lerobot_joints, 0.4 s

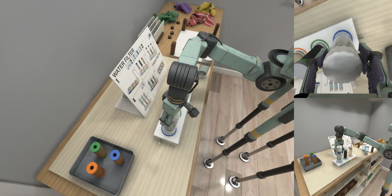R joints -18 107 -75 85 -74 106 -70, 470 473 159, 0 0 -100, 5 100 0, 69. Torso joints 614. Base. Camera 361 744 685, 39 -44 -81, -77 -64 -2
{"j1.pos": -17.6, "j2.pos": 106.9, "j3.pos": -74.6, "j4.pos": 85.3, "j5.pos": -73.8, "j6.pos": 106.1, "j7.pos": -69.6, "grip.pos": 57, "t1.pos": 613.6, "forward.pos": 0.0, "left.pos": 0.0, "turn_left.pos": 0.0}

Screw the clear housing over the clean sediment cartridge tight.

{"j1.pos": -17.3, "j2.pos": 107.5, "j3.pos": -75.3, "j4.pos": 85.7, "j5.pos": -73.1, "j6.pos": 105.3, "j7.pos": -125.1, "grip.pos": 57, "t1.pos": 615.0, "forward.pos": 0.0, "left.pos": 0.1, "turn_left.pos": 0.0}
